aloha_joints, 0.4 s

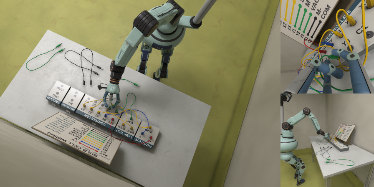R joints 37 44 106 135 45 24, 574 -319 100, 87 -8 -49, -49 6 -87, 33, tips 0 29 102, 19 11 147, -19 11 146. Torso joints 269. Base. Camera 933 -253 1531, -31 8 -95, -9 99 11
[0.650, 0.763, 1.850, 2.358, 0.783, 0.419, 0.23, 0.000, 0.029, 0.102, 0.019, 0.011, 0.147, -0.019, 0.011, 0.146, 0.269, 0.000, 0.000, 0.000]

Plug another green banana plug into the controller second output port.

[0.718, 0.813, 1.711, 1.951, 0.837, 0.602, 0.23, 0.000, 0.029, 0.102, 0.019, 0.011, 0.146, -0.019, 0.011, 0.146, 0.269, 0.000, 0.000, 0.000]
